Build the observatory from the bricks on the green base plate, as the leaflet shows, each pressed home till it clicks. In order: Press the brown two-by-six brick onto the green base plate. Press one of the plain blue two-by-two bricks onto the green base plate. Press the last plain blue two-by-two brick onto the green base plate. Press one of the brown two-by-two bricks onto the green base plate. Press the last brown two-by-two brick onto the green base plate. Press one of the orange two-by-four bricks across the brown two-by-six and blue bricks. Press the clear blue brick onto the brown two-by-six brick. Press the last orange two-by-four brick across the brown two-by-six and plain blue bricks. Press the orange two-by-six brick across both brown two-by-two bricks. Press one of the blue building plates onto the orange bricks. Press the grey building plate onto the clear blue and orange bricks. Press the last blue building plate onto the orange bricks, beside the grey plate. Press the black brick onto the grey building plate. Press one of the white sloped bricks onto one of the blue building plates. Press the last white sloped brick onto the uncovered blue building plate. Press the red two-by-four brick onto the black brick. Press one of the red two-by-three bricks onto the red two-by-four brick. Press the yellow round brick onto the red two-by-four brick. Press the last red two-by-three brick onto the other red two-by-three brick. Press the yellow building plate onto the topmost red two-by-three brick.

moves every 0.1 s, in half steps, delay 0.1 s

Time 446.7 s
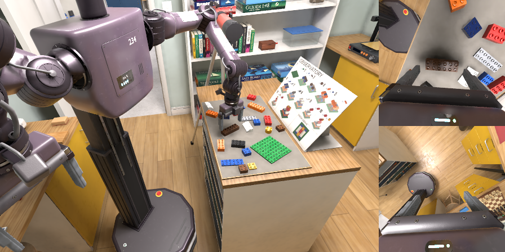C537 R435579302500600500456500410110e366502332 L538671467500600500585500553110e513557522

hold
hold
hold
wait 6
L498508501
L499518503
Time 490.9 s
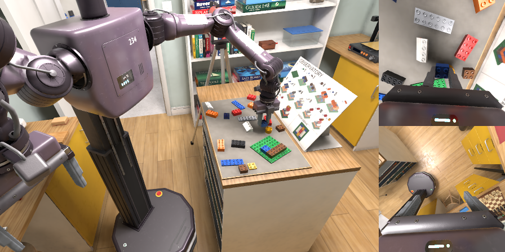C537 R435579302500600500456500410110e366502332 L579670460500600500596500528031e529559495

L515496413500472500500e522514419
L515498417500474500500e513512420
L514504434499478498500
L508514455499482498500
L503522478
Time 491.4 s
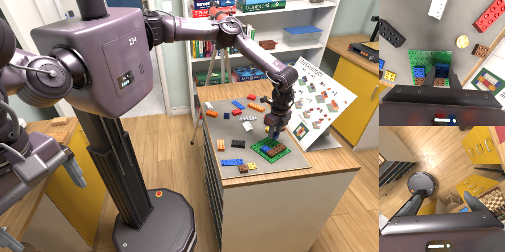C537 R435579302500600500456500410110e365502332 L583670438500600500586500550031e532564477

L501524496
L499520504500500500500
L499510503
hold
L496500501
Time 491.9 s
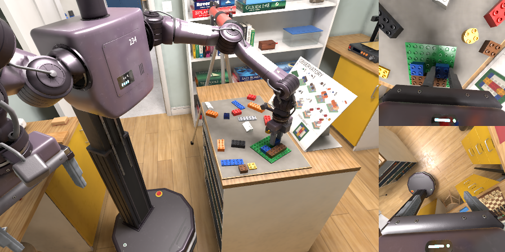C537 R435579302500600500456500410110e365502332 L584675436500600500585500552031e532567474

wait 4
L499498503
L499498504
hold
hold
hold
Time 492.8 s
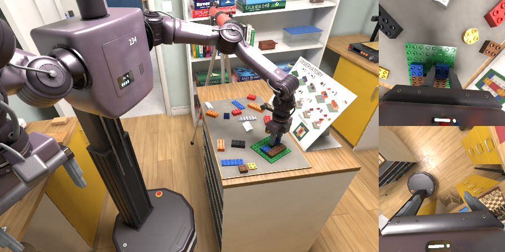C537 R435579302500600500456500410110e365502332 L584675437500600500585500552031e532567474

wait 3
L501502497
L503506495
L501506496
L499504498
hold
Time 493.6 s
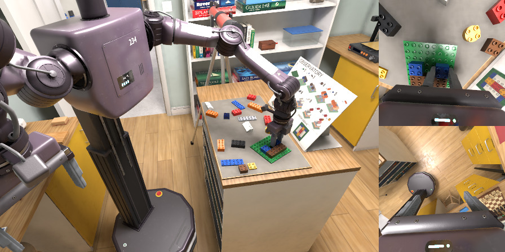C537 R435579302500600500456500410110e365502332 L585677435500600500585500552031e532568472

hold
L499498503
L499498504
L497498503
L494498502
L496500501
hold
